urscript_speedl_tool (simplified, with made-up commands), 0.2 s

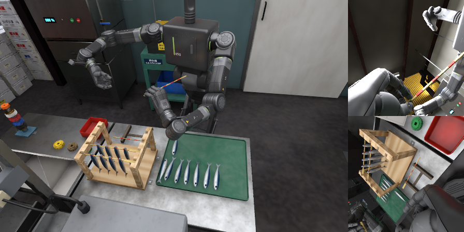R -379 566 897, 89 -5 -46, -13 92 -36, 16, tips 16 25 124, 15 69 125, 6 44 74, -10 40 66, -22 39 60. L -137 547 755, -61 18 77, -3 97 -25, 0, tips 15 -40 124, 22 -54 125, 3 -52 125, -12 -50 121, -27 -51 109. Base. Camera 876, -4 68 73, 100 7 0

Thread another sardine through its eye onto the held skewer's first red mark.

right: speedl(in_tool([0.001, 0.001, 0.002, 0.00, 0.00, 0.00]), a=5)
right: rq_move(214)
right: set_thumb([0.000, 0.000, 0.000])
right: set_index([0.000, 0.000, 0.000])
right: set_middle([0.000, 0.000, 0.000])
right: set_ring([0.000, 0.000, 0.000])
right: set_little([0.000, 0.000, 0.000])
left: speedl(in_tool([0.000, 0.001, -0.003, 0.00, 0.00, 0.00]), a=5)
left: rq_move(255)
left: set_thumb([0.000, 0.000, 0.000])
left: set_index([0.000, 0.000, 0.000])
left: set_middle([0.000, 0.000, 0.000])
left: set_ring([0.000, 0.000, 0.000])
left: set_little([0.000, 0.000, 0.000])
set_base([-0.041, 0.221, 0.05])
